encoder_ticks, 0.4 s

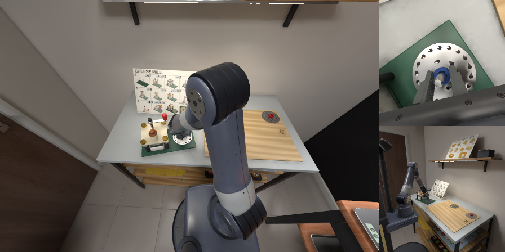R joints -35 36 105 -35 26 -110, 454 212 39, 38 -4 -93, -8 -100 1, 28. Torso joints 521. Base. Camera 16 157 680, 62 2 -78, 3 -100 0
1647,2461,3241,1654,2340,791,28,521,0,0,2048

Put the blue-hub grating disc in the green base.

1647,2472,3243,1638,2328,810,0,521,0,0,2048
